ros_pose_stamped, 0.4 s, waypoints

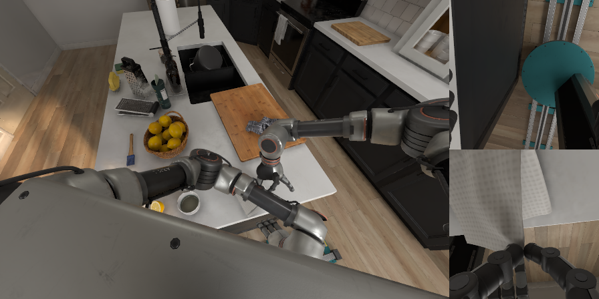R 379 -84 102, -32 -16 -93, 46 -89 0, 0, tips 0 -10 146, 23 91 138, 0 7 148, -23 91 138. L 212 -138 28, 14 9 -99, -83 -54 -16, 126, tips 0 76 145, 23 -74 147, 0 -74 147, -23 -74 147. Base. Head 15 56. Camera 119 19 723, 54 14 -83, 26 -97 0
right_pose: {position: {x: 0.3792, y: -0.0839, z: 0.1017}, orientation: {x: 0.955, y: 0.234, z: -0.175, w: 0.042}}
right_gripper: {position: 0.0000}
right_thumb: {thumb_x: 0.0000, thumb_y: -0.0097, thumb_z: 0.1462}
right_index: {index_x: 0.0230, index_y: 0.0909, index_z: 0.1378}
right_middle: {middle_x: 0.0000, middle_y: 0.0071, middle_z: 0.1484}
right_ring: {ring_x: -0.0230, ring_y: 0.0909, ring_z: 0.1378}
left_pose: {position: {x: 0.2125, y: -0.1376, z: 0.0279}, orientation: {x: -0.876, y: 0.474, z: -0.039, w: 0.073}}
left_gripper: {position: 0.1261}
left_thumb: {thumb_x: 0.0000, thumb_y: 0.0756, thumb_z: 0.1449}
left_index: {index_x: 0.0230, index_y: -0.0738, index_z: 0.1470}
left_middle: {middle_x: 0.0000, middle_y: -0.0744, middle_z: 0.1467}
left_ring: {ring_x: -0.0230, ring_y: -0.0738, ring_z: 0.1466}
base: {forward: 0.0000, left: 0.0000, turn_left: 0.000}
head: {pan: 0.260, tilt: 0.979}

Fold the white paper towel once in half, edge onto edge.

right_pose: {position: {x: 0.3802, y: -0.0830, z: 0.1028}, orientation: {x: 0.955, y: 0.233, z: -0.177, w: 0.043}}
right_thumb: {thumb_x: 0.0000, thumb_y: -0.0035, thumb_z: 0.1433}
right_index: {index_x: 0.0230, index_y: 0.0905, index_z: 0.1380}
right_middle: {middle_x: 0.0000, middle_y: -0.0025, middle_z: 0.1445}
right_ring: {ring_x: -0.0230, ring_y: 0.0905, ring_z: 0.1380}
left_pose: {position: {x: 0.2124, y: -0.1378, z: 0.0279}, orientation: {x: -0.876, y: 0.474, z: -0.039, w: 0.073}}
left_thumb: {thumb_x: 0.0000, thumb_y: 0.0757, thumb_z: 0.1449}
left_index: {index_x: 0.0230, index_y: -0.0737, index_z: 0.1470}
left_middle: {middle_x: 0.0000, middle_y: -0.0743, middle_z: 0.1468}
left_ring: {ring_x: -0.0230, ring_y: -0.0736, ring_z: 0.1467}
base: {forward: 0.0001, left: 0.0000, turn_left: 0.000}
